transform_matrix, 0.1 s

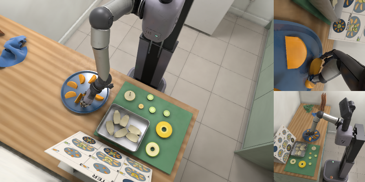R 533 -193 34, 6 -68 -73, 96 25 -16, 37, tips 13 6 104, 13 74 105, 5 37 59, -9 34 53. Base. Camera 800 160 1016, -42 -11 -90, -44 89 10
matrix: -0.290 0.955 0.058 0.533 0.693 0.252 -0.676 -0.193 -0.660 -0.155 -0.735 0.034; gripper: 0.037; thumb: 0.013 0.006 0.104; index: 0.013 0.074 0.105; middle: 0.005 0.037 0.059; ring: -0.009 0.034 0.053
base: 0.000 0.000 0.000

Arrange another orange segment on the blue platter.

matrix: -0.201 0.980 -0.014 0.534 0.746 0.143 -0.651 -0.192 -0.635 -0.141 -0.759 0.054; gripper: 0.022; thumb: 0.013 0.014 0.104; index: 0.013 0.067 0.105; middle: 0.005 0.037 0.057; ring: -0.009 0.034 0.051
